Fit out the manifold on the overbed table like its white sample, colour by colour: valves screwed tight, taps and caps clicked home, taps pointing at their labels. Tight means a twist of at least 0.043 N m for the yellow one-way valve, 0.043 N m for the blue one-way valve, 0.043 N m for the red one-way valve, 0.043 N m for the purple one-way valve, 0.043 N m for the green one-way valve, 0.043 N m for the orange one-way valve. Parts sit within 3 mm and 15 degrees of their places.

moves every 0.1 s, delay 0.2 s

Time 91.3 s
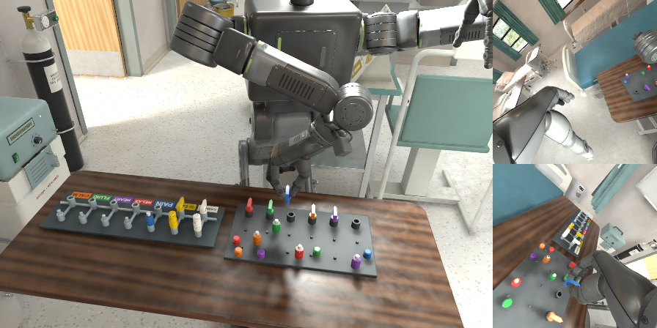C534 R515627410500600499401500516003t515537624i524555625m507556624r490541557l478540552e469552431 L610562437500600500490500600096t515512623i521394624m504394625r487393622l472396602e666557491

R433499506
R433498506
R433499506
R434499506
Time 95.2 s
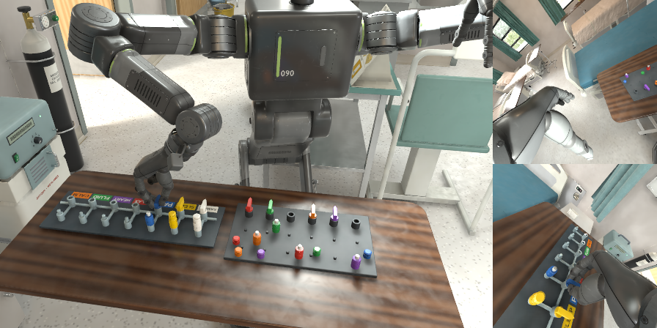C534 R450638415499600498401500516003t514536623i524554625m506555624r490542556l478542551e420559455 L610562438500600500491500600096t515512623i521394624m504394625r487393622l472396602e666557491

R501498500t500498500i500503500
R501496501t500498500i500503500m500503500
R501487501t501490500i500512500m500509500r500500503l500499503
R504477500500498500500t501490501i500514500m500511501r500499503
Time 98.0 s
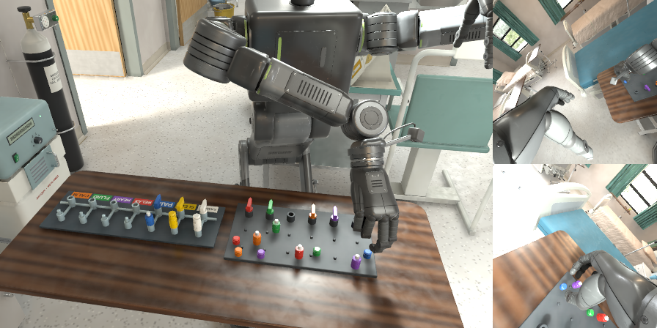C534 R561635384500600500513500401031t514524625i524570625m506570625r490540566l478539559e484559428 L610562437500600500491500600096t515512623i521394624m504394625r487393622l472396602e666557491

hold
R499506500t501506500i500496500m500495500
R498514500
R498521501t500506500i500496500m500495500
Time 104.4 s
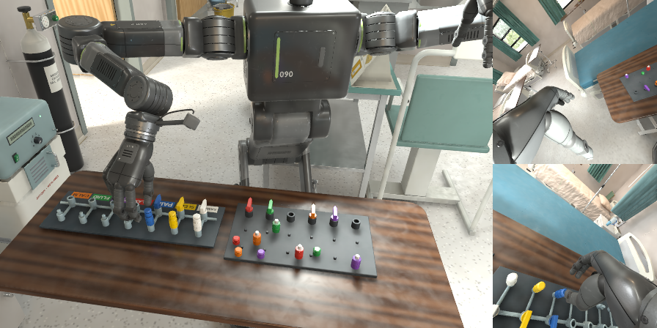C534 R446629397500600500464500407032t515524624i524570625m506570625r490541564l478540558e403570480 L610561437500600500491500600096t515512623i521394624m504394625r487393622l472396602e666557491

R497515501r500500501
R497516502t499500501l500499501
R496519501
R496520500
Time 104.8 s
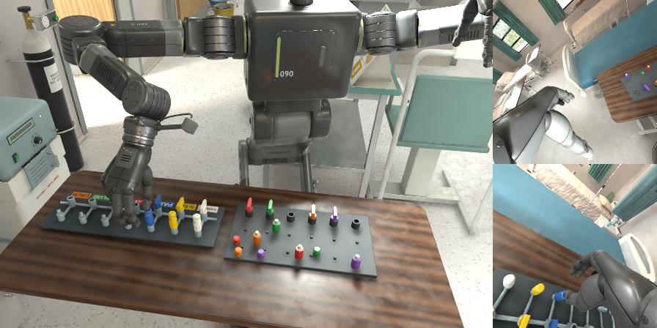C534 R446630397501600499465499406031t516524623i524570625m506570625r490541565l478539559e403571480 L610561438500600500491500600096t515512623i521394624m504394625r487393622l472396602e666557491

R495521500
Rl501500500
hold
Rt500499502
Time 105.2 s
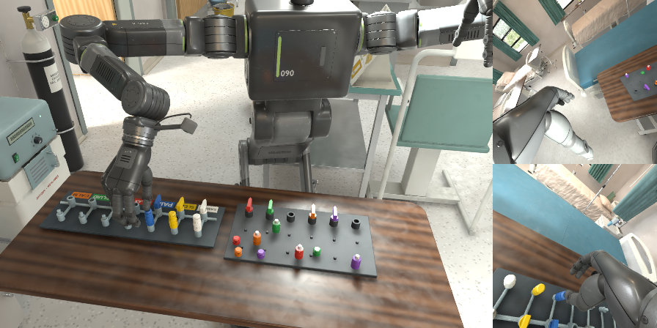C534 R446630397502600499465500406032t515524624i524570625m506570625r490541566l478539560e403571480 L610561438500600500491500600096t515512623i521394624m504394625r487393622l472396602e666557491

hold
hold
hold
R497515502
R498509502
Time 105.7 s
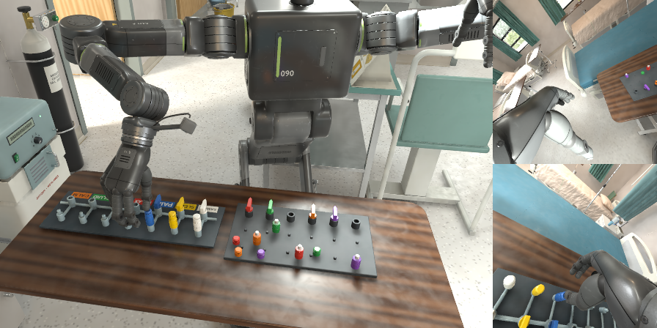C534 R446630396502600500465501406032t515523625i524570625m506570625r490541566l479539560e403571479 L610562438500600500491500600096t515512623i521394624m504394625r487393622l472396602e665557491

R499503501
R501496501
R507491501
R516487499498499501500
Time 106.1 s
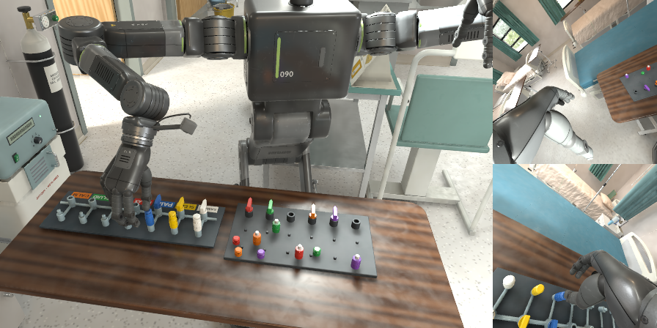C534 R446630396501600501465501406032t515523625i524570625m506570625r490541566l479539560e403571479 L610562437500600500491500600096t515512623i521394624m504394625r487393622l472396602e666557491

R534489495499497501500t500501499
R551495492500496501500
R564499490500496500500e530479451
R568500490500496500500
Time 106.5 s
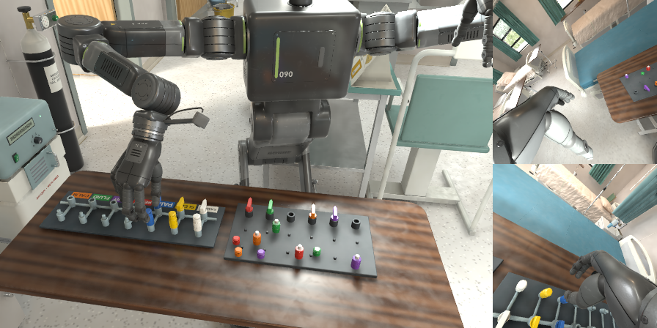C534 R457626395500600500467500405032t515523625i524570625m506570625r490541566l479539560e407567471 L609561438500600500490500600096t515512623i521394624m504394625r487393622l472396602e666557491

R569499490500495500500
R569500490500495500500
R568500490500495500500
R568499490500496499500e552492459
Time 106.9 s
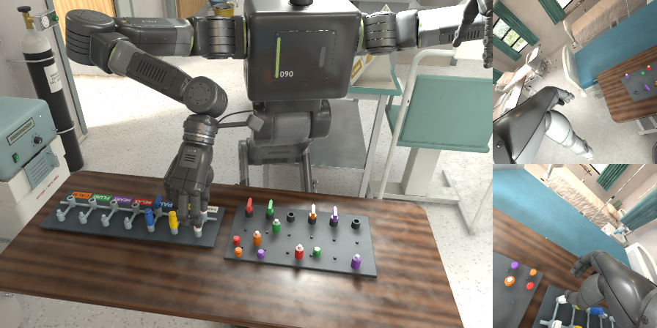C534 R483627391500600500473500404032t515524625i524570625m506570625r490541566l479539560e422560452 L610561437500600500490500600096t515512623i521394624m504394625r487393622l472396602e666557491

R568499490500496499500e553493464
R567500490499495499500e557494468
R563506491499495500500e555502472
R556512492499496500500e550508477
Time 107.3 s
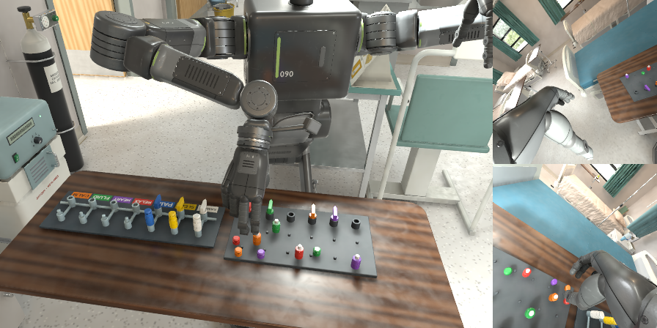C534 R510627387500600500479500402032t515524625i524570625m506570625r490541566l479539560e443558437 L610562437500600500491500600096t515512623i521394624m504394625r487393622l472396602e666557491

R537519496e535512484
R518520498500499499500
R503513500
R499505501
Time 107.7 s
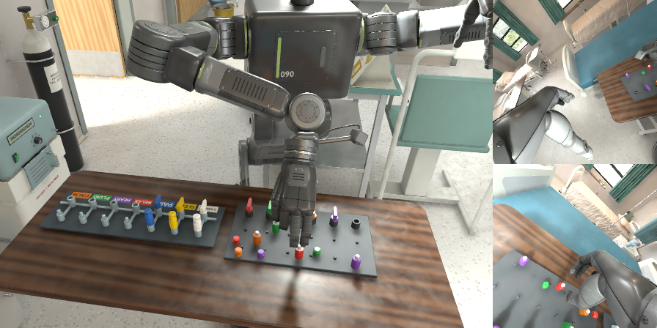C534 R526633384500600500482500402032t515524625i524570625m506570625r490541566l479539560e457561431 L610562437500600500490500600096t515512623i521394624m504394625r487393622l472396602e666557491

hold
hold
hold
hold
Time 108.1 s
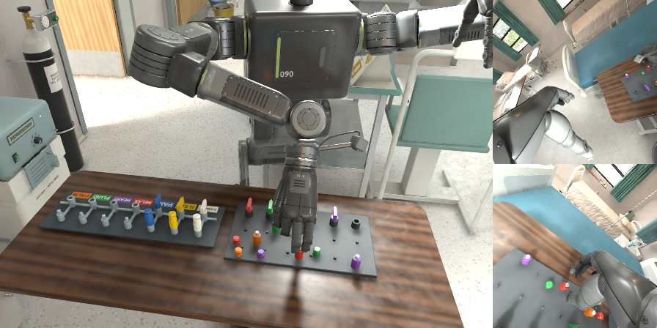C534 R526635384500600500482500402032t515524625i524570625m506570625r490541566l479539560e458562430 L610562437500600500491500600096t515512623i521394624m504394625r487393622l472396602e666557491

hold
R497499501
hold
hold
hold
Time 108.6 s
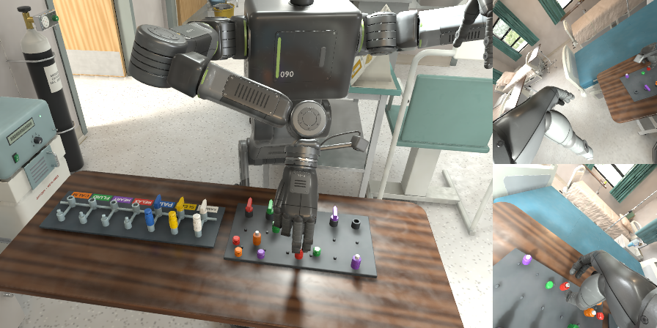C534 R526635384500600500483500402032t515524625i524570625m506570625r490541566l479539560e457562430 L610562437500600500491500600096t515512623i521394624m504394625r487393622l472396602e666557491

R499505501t500503500i500498500m500498500
R499511501t500506500i500496500m500495500
R499517501i500496500
R499516501t500505500i500496500m500495500
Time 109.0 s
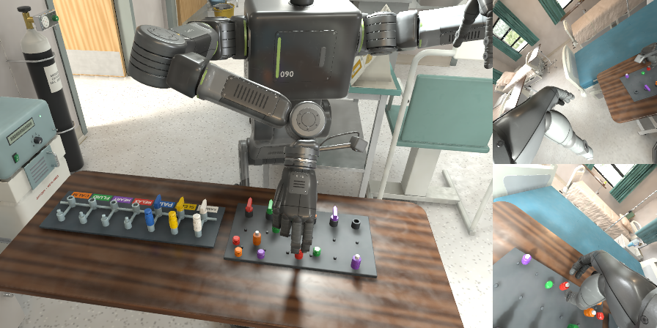C534 R526637384500600500483500402027t515526625i524568625m506568625r490541566l479539560e457563430 L610562437500600500491500600096t515512623i521394624m504394625r487393622l472396602e666557491

R499513501t500505500i500496500m500495500
R499508501t500504500i500496500m500495500
Rt500505500i500495500m500495500
Rt500505500i500495500m500495500
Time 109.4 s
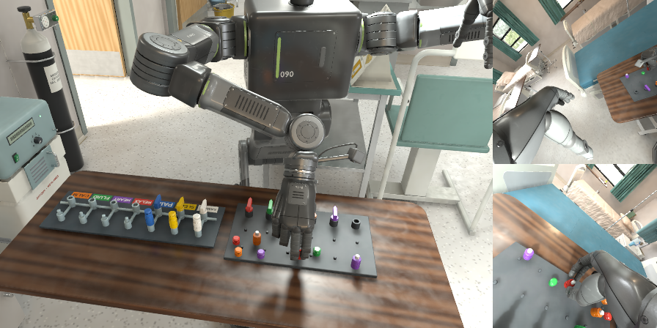C534 R526642384500600500483500402015t515532625i524563625m506562625r490541566l479539560e458566429 L610562437500600500491500600096t515512623i521394624m504394625r487393622l472396602e666557491

Rt500505500i500495500m500495500
Rt500502499i500499500m500499500
Rt500508497i499497499m500497498l500500499
R499498501t501515495i499495498m500494497r500500497l500500497
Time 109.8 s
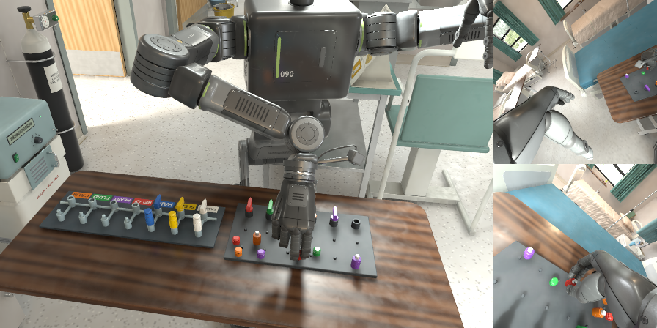C534 R526642384500600500483500402010t515534625i524559626m506559626r490541566l479539560e458566429 L610562437500600500491500600096t515512623i521394624m504394625r487393622l472396602e666557491

R499489501t501519493i499492497m500492496l501500497
R498477501r500500497
R491461502500499500500i498492497m499491496r500500497l501501497
R481454505t502516494
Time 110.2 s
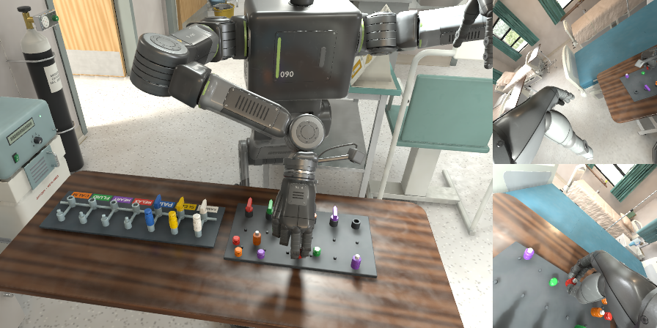C534 R526639384500600500483500402007t515537624i524559625m507559625r490541563l479539557e458564430 L610562437500600500491500600096t515512623i521394624m504394625r487393622l472396602e666557491

R463461508500498500500r500500497l500500498
R447477512500498500500i499491497r500501497l500500498
R435491514500497500500
R433496515500497500500t502511497i499494498m500493497r500501497l500501498e440503538
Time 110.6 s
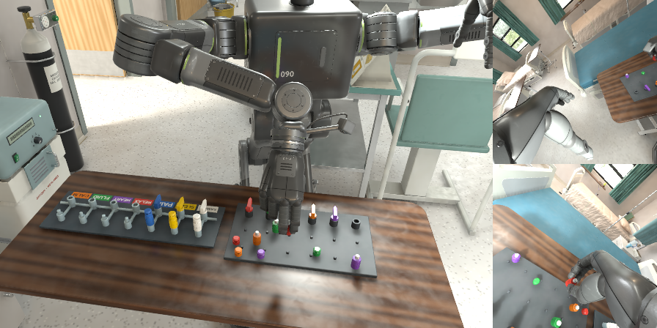C534 R514625387500600500485500401007t515537624i524559625m506559625r490541559l479539554e444557437 L610562437500600500491500600096t515512623i521394624m504394625r487393622l472396602e666557491

R433499516500497500500e443506543
R435499516500497500500r499501498e446507548
R435500515500497500500t501512496l500501499
R434499515500497500500
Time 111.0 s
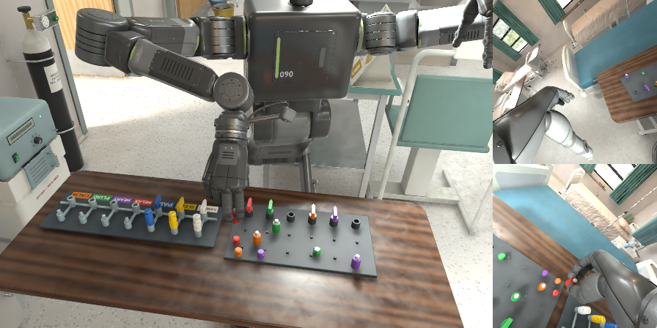C534 R489624393501600499489499401008t516536625i524559625m506558625r490542557l479540552e421559453 L610562437500600500491500600096t515512623i521394624m504394625r487393622l472396602e666557491

R434500515501498501500
R434499515501498501500
R435499514501497501500
R435500514500497500500t501513496i498493498r500501500l500501500
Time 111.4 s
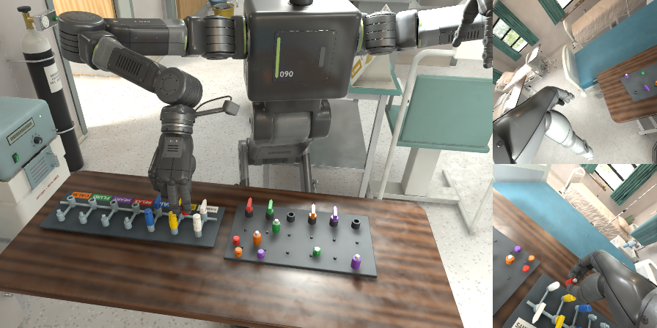C534 R463624398500600500492500400007t515536624i524559625m506558625r490542556l478541551e405567475 L610561437500600500491500600096t515512623i521394624m504394625r487393622l472396602e666557491

R439507514500497500500
R447515512t502515495i498492497m500492497
R466520508500498501500t502517494i499491497m500492496
R484521503
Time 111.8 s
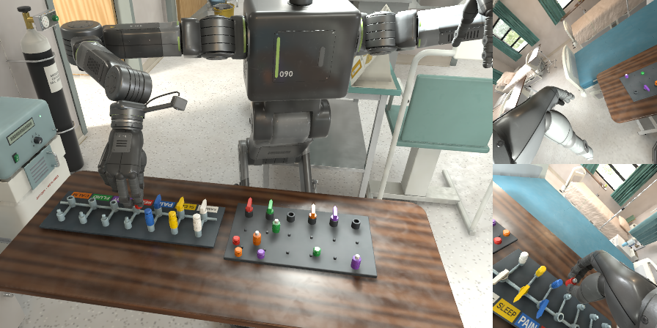C534 R442626403501600500496500400007t515536624i523559626m506558625r490543556l478542551e399575491 L609561437500600500491500600096t515512623i521394624m504394625r487393622l472396602e666557491

R496514500
hold
hold
hold
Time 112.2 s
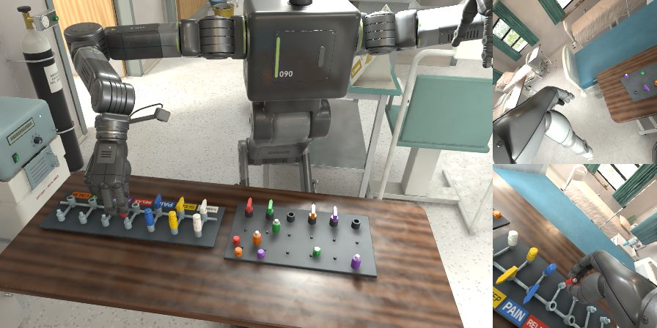C534 R435633404500600500497500400007t515537624i524559625m506558625r490543556l478542551e398579498 L609561437500600500491500600096t515512623i521394624m504394625r487393622l472396602e666557491

hold
hold
R502499499
R503499499
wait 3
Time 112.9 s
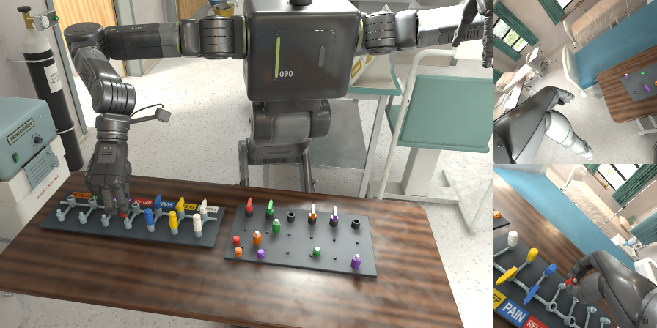C534 R436633404500600500497500400007t515537624i524559625m506558625r490543556l478542551e398579498 L609561437500600500491500600096t515512623i521394624m504394625r487393622l472396602e666557491

R500502500
R500505501
R500507501
R501507501
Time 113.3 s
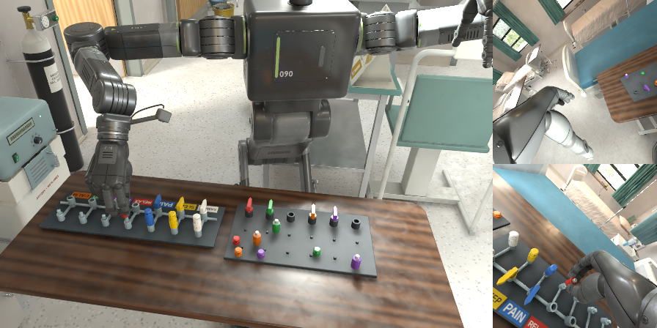C534 R436634404500600500497500400007t515537624i524559625m506558625r490543556l478542551e398579498 L609561437500600500491500600096t515512623i521394624m504394625r487393622l472396602e666557491

R501506500
R501505499500503500500
R501503499500518500500
R501501499500534500500
